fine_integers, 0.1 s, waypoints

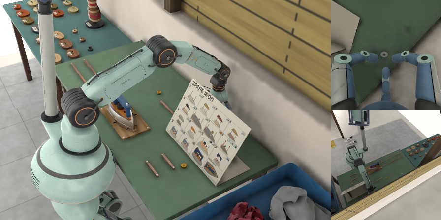R 631 -16 29, 5 0 -100, 100 2 5, 34, tips 0 -27 132, 21 12 133, -21 12 133. Base. Camera -335 -1155 1246, 39 67 -63, 86 -51 0
63058,-1624,2950,21765,22147,551,3368,0,-2667,13210,2054,1171,13258,-2094,1215,13307,0,0,0

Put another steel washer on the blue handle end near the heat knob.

62884,-1569,2937,21958,22411,57,3186,0,-2375,13284,2118,1262,13318,-2147,1262,13345,-25,-18,-6
